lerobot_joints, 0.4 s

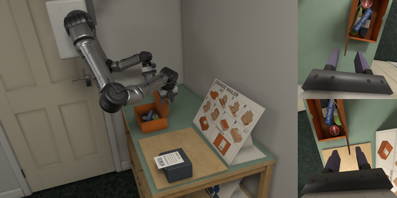R joints 12 43 -30 106 62 -81 -60, 417 -256 213, 1 38 -92, 100 2 2, 44. L joints 12 15 -30 107 37 -94 -51, 411 81 212, 2 -37 -93, -100 -2 -2, 44. Torso joints 672. Base. Camera 106 -1311 727, 18 89 -41, 97 -24 -10
{"right_j1.pos": 12.2, "right_j2.pos": 42.9, "right_j3.pos": -29.7, "right_j4.pos": 105.7, "right_j5.pos": 61.8, "right_j6.pos": -80.5, "right_j7.pos": -60.0, "right_grip.pos": 47, "left_j1.pos": 11.5, "left_j2.pos": 15.3, "left_j3.pos": -30.2, "left_j4.pos": 107.0, "left_j5.pos": 37.0, "left_j6.pos": -94.1, "left_j7.pos": -51.1, "left_grip.pos": 46, "t1.pos": 672.4, "forward.pos": 0.0, "left.pos": 0.0, "turn_left.pos": 0.0}

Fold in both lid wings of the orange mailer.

{"right_j1.pos": 13.4, "right_j2.pos": 37.3, "right_j3.pos": -33.5, "right_j4.pos": 97.5, "right_j5.pos": 58.4, "right_j6.pos": -78.5, "right_j7.pos": -61.8, "right_grip.pos": 0, "left_j1.pos": 11.7, "left_j2.pos": 12.4, "left_j3.pos": -32.0, "left_j4.pos": 97.1, "left_j5.pos": 35.5, "left_j6.pos": -88.5, "left_j7.pos": -54.1, "left_grip.pos": 0, "t1.pos": 672.5, "forward.pos": 0.1, "left.pos": 0.0, "turn_left.pos": 0.0}
